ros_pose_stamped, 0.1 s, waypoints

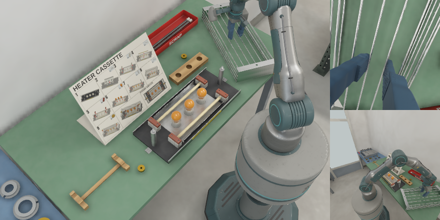R 539 -345 69, 0 0 -100, 50 87 0, 32. Base. Camera -171 858 1347, 41 -41 -82, -72 -69 -2
pose: {position: {x: 0.5391, y: -0.3445, z: 0.0689}, orientation: {x: 0.257, y: 0.966, z: -0.001, w: 0.001}}
gripper: {position: 0.0316}
base: {forward: 0.0000, left: 0.0000, turn_left: 0.000}

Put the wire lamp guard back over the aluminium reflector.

pose: {position: {x: 0.5386, y: -0.3436, z: 0.0701}, orientation: {x: 0.257, y: 0.966, z: -0.002, w: 0.003}}
gripper: {position: 0.0219}
base: {forward: 0.0003, left: 0.0000, turn_left: 0.000}
